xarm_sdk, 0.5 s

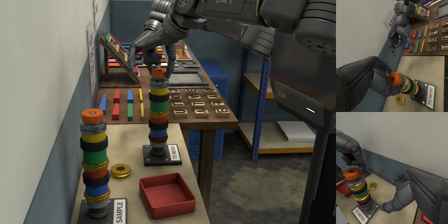R 485 -199 1060, 0 59 -81, 100 0 -1, 39, tips 13 4 105, 13 74 105, 5 37 63, -9 34 56, -18 33 50. L 485 -87 1085, 0 0 -100, -59 81 0, 19, tips 13 -17 104, 13 -61 105, 5 -36 59, -8 -34 53, -17 -33 48. Base. Camera 782 724 1346, -34 -86 -39, -93 36 3
right.set_servo_cartesian([484.5, -199.4, 1060.4, -179.6, -36.1, 89.6])
right.set_gripper_position(409)
right.move_thumb(12.8, 4.1, 104.6)
right.move_index(13.2, 74.2, 105.2)
right.move_middle(5.2, 36.7, 62.8)
right.move_ring(-8.5, 34.2, 55.7)
right.move_little(-17.6, 32.8, 50.2)
left.set_servo_cartesian([485.3, -87.1, 1085.3, 179.8, 0.0, -143.8])
left.set_gripper_position(205)
left.move_thumb(13.4, -16.7, 104.2)
left.move_index(12.6, -61.1, 105.2)
left.move_middle(5.4, -36.3, 59.1)
left.move_ring(-8.4, -34.2, 52.8)
left.move_little(-17.5, -33.1, 47.9)
base.move(0.0, 0.0, 0.0)

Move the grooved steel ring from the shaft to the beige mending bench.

right.set_servo_cartesian([483.8, -200.3, 1060.6, -179.6, -36.2, 89.6])
right.set_gripper_position(408)
right.move_thumb(12.9, 3.4, 104.5)
right.move_index(13.2, 74.4, 105.2)
right.move_middle(5.2, 36.7, 62.9)
right.move_ring(-8.6, 34.4, 55.6)
right.move_little(-17.3, 32.8, 50.3)
left.set_servo_cartesian([485.2, -85.1, 1120.0, 180.0, 0.3, -111.3])
left.set_gripper_position(52)
left.move_thumb(14.0, -38.3, 98.4)
left.move_index(15.5, -39.2, 98.4)
left.move_middle(5.4, -36.4, 53.6)
left.move_ring(-8.3, -34.2, 49.0)
left.move_little(-17.4, -33.4, 45.1)
base.move(-0.2, 0.0, 0.0)
